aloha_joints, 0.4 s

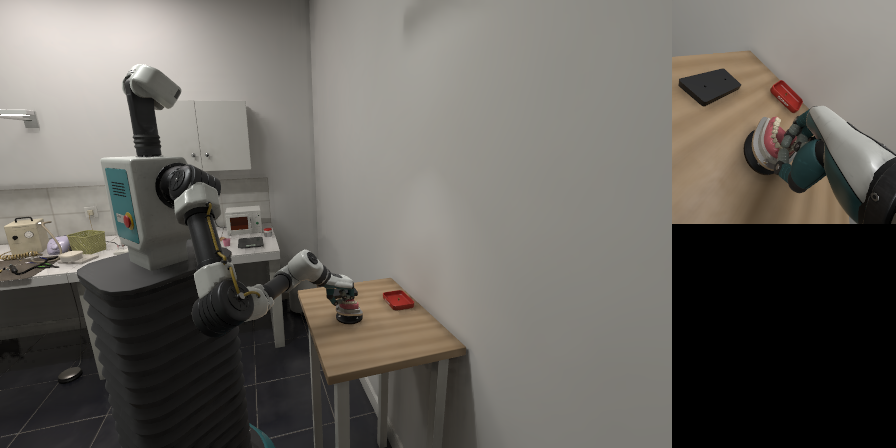R joints -31 42 121 -6 -55 63, 347 -410 919, 16 -8 -98, 88 -44 18, 0, tips 17 37 106, 19 53 107, 6 44 67, -10 42 60, -22 41 54. Torso joints 441. Base. Camera -430 -959 1441, 78 58 -25, 59 -81 -2
[-0.533, 0.740, 2.113, -0.101, -0.965, 1.094, 0.00, 0.017, 0.037, 0.106, 0.019, 0.053, 0.107, 0.006, 0.044, 0.067, -0.010, 0.042, 0.060, -0.022, 0.041, 0.054, 0.441, 0.000, 0.000, 0.000]

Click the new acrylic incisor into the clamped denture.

[-0.534, 0.742, 2.113, -0.101, -0.964, 1.096, 0.00, 0.018, 0.040, 0.106, 0.020, 0.049, 0.105, 0.006, 0.044, 0.066, -0.010, 0.042, 0.058, -0.022, 0.041, 0.054, 0.441, 0.000, 0.000, 0.000]
